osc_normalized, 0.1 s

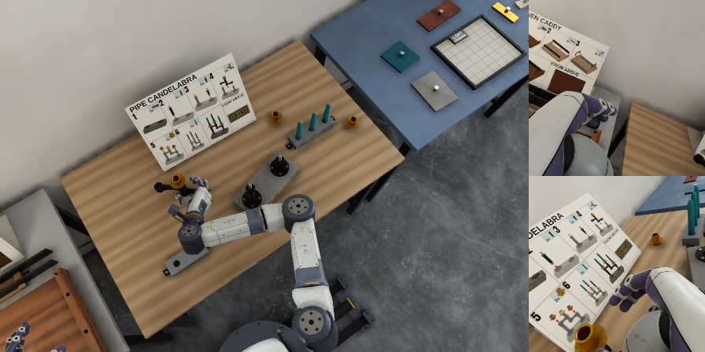R 652 -175 187, 81 14 -57, 17 -99 0, 52, tips 15 13 124, 24 80 126, 6 81 125, -9 40 66, -22 39 60. L 458 342 349, 39 -76 -52, -89 -45 0, 96, tips 15 12 123, 21 -106 124, 4 -106 125, -13 -107 122, -28 -104 102. Base. Camera 138 -144 1435, 30 -20 -93, -59 -81 -2

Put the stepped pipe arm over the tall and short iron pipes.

[0.045, 0.011, -0.031, 0.000, 0.000, 0.000, -0.09, 0.000, 0.000, 0.000, 0.000, 0.000, 0.000, 0.000, 0.000, 0.000, 0.000, 0.000, 0.000, 0.000, 0.000, 0.000, 0.000, 0.000, 0.000, 0.000, 0.000, 0.000, -1.00, 0.000, 0.000, 0.000, 0.000, 0.000, 0.000, 0.000, 0.000, 0.000, 0.000, 0.000, 0.000, 0.000, 0.000, 0.000, 0.000, 0.000, 0.000]
